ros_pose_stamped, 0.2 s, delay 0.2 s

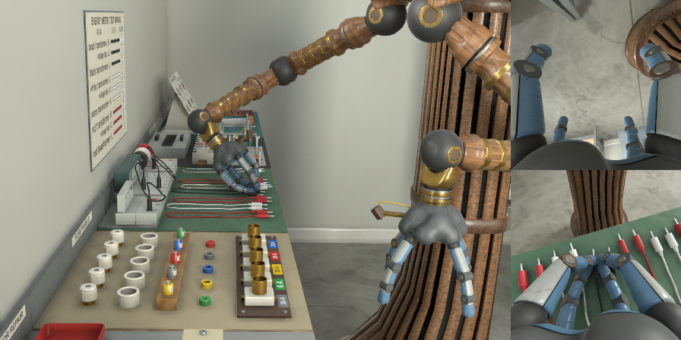R 490 -192 22, -65 20 -73, 70 52 -48, 5, tips 0 -10 178, 12 1 178, 3 14 179, -17 -5 178. L 158 597 51, 0 0 -100, 45 -89 0, 195, tips 0 110 179, 110 0 179, 0 -110 179, -110 0 179. Base. Camera 550 1700 576, -3 -97 -25, -100 3 3
right_pose: {position: {x: 0.4899, y: -0.1921, z: 0.0219}, orientation: {x: -0.482, y: -0.796, z: 0.087, w: 0.356}}
right_gripper: {position: 0.0048}
right_thumb: {thumb_x: 0.0000, thumb_y: -0.0100, thumb_z: 0.1776}
right_index: {index_x: 0.0119, index_y: 0.0006, index_z: 0.1778}
right_middle: {middle_x: 0.0027, middle_y: 0.0145, middle_z: 0.1787}
right_ring: {ring_x: -0.0172, ring_y: -0.0048, ring_z: 0.1784}
left_pose: {position: {x: 0.1578, y: 0.5972, z: 0.0510}, orientation: {x: 0.973, y: 0.231, z: 0.001, w: 0.001}}
left_gripper: {position: 0.1954}
left_thumb: {thumb_x: 0.0000, thumb_y: 0.1098, thumb_z: 0.1788}
left_index: {index_x: 0.1098, index_y: 0.0000, index_z: 0.1788}
left_middle: {middle_x: 0.0000, middle_y: -0.1098, middle_z: 0.1788}
left_ring: {ring_x: -0.1098, ring_y: 0.0000, ring_z: 0.1788}
base: {forward: 0.0000, left: 0.0000, turn_left: 0.000}

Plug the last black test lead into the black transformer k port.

right_pose: {position: {x: 0.4878, y: -0.1808, z: 0.0435}, orientation: {x: -0.453, y: -0.812, z: 0.099, w: 0.354}}
right_gripper: {position: 0.0000}
right_thumb: {thumb_x: 0.0000, thumb_y: -0.0088, thumb_z: 0.1776}
right_index: {index_x: 0.0088, index_y: -0.0003, index_z: 0.1768}
right_middle: {middle_x: -0.0003, middle_y: 0.0081, middle_z: 0.1763}
right_ring: {ring_x: -0.0121, ring_y: 0.0004, ring_z: 0.1767}
left_pose: {position: {x: 0.1577, y: 0.5975, z: 0.0510}, orientation: {x: 0.973, y: 0.231, z: 0.001, w: 0.001}}
